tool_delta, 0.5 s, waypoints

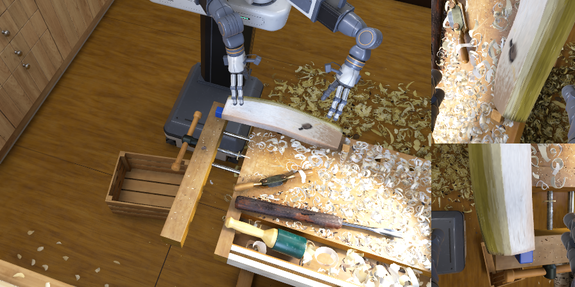R 123 1032 823, 22 94 -26, -26 -20 -94, 126, tips 0 -75 146, 12 74 147, -12 74 147. L 411 1003 730, -34 83 -45, 7 50 87, 126, tips 0 75 145, 12 -74 147, -12 -74 147. Camera 2008, 2 87 50, 100 -3 0

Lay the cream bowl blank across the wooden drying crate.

R539495524475487492500t500500500i500500500m500500500 L511526541481508535500
